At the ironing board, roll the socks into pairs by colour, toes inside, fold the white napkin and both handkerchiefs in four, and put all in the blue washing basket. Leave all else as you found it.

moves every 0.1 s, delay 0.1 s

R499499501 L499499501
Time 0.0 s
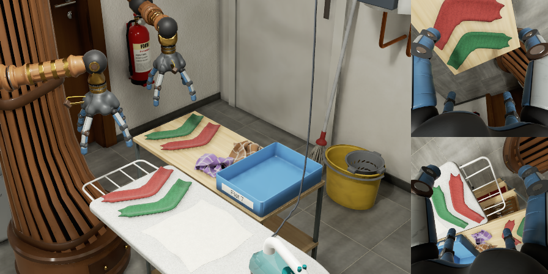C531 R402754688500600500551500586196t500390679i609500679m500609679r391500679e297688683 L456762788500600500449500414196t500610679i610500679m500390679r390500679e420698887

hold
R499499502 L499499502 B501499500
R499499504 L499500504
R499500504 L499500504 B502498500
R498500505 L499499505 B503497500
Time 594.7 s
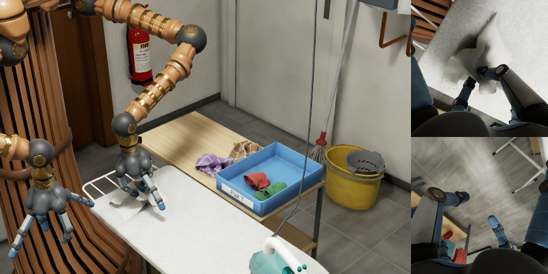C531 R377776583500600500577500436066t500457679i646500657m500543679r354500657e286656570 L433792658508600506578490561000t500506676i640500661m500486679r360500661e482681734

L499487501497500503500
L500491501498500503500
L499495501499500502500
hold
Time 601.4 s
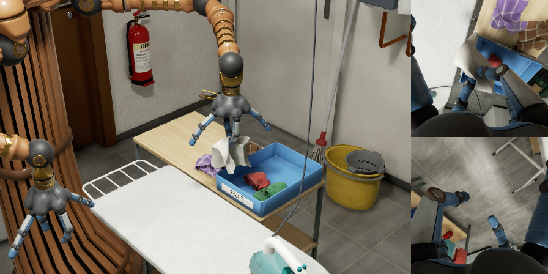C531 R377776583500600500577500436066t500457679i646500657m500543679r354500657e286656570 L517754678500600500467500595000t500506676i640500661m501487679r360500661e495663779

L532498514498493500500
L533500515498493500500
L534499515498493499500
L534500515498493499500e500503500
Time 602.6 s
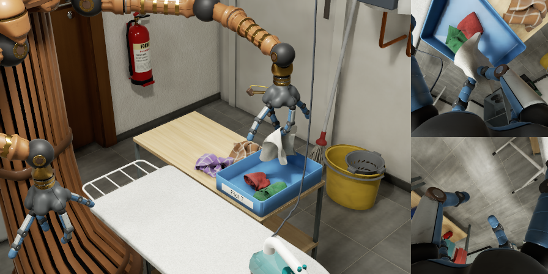C531 R377775583500600500577500437066t500457679i646500657m500543679r354500657e286656570 L561755692501600492440507579000t500506677i640500661m501487679r360500661e494670777

L525522500496496497500e498515479
L521526495496497496500e496519479
L516527492496498497500e494520477
L511524490496499498500
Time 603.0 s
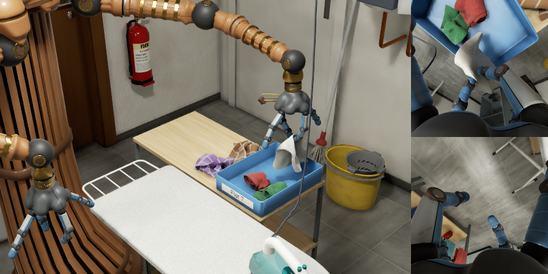C531 R377775583500600500577500437066t500457679i646500657m500543679r354500657e286656570 L572765690504599486435513575000t500506677i640500661m501487679r360500661e493677768

L509521490497499498500
L505515493
L502509497499500498500
hold
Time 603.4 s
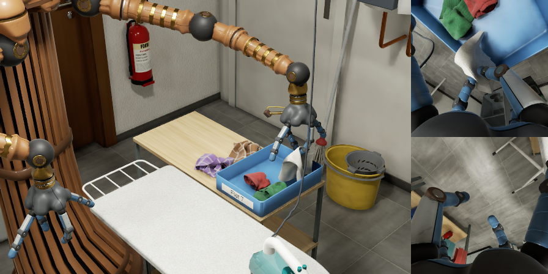C531 R377776583500600500577500437066t500457679i646500657m500543679r354500657e286656570 L576773686505598483435516574000t500506677i640500661m501487679r360500661e491682761

L499500501
hold
hold
hold
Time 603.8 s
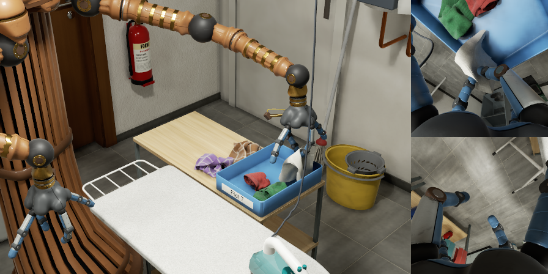C531 R377775583500600500577500437066t500457679i646500657m500543679r354500657e286656570 L576774685506598482435517574000t500506677i640500661m501487679r360500661e491682761

hold
hold
hold
hold
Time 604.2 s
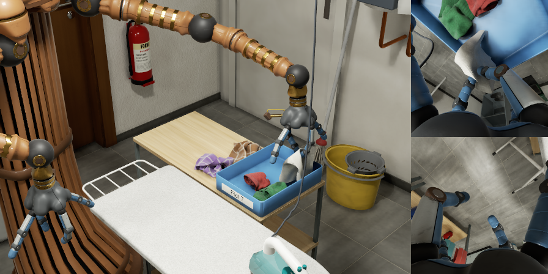C531 R377775583500600500577500436066t500457679i646500657m500543679r354500657e286656570 L576774685506598482435517574000t500506677i640500661m501487679r360500661e491682761

hold
L495498500500499500500
L493498499499497500500
L492497498499495499500
L491498497499494499500
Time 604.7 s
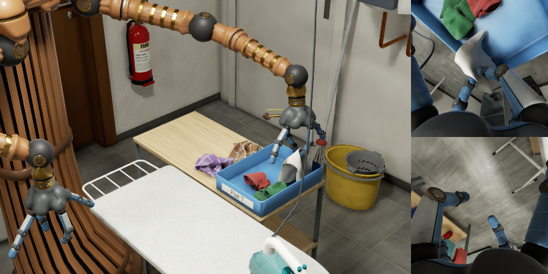C531 R377776583500600500577500437066t500457679i646500657m500543679r354500657e286656570 L575774685507598482433518572000t500506677i640500661m501487679r360500661e491682765

L498500497497496498500
L507503496495500497500
L513505497495503496500
L515507498496504496500
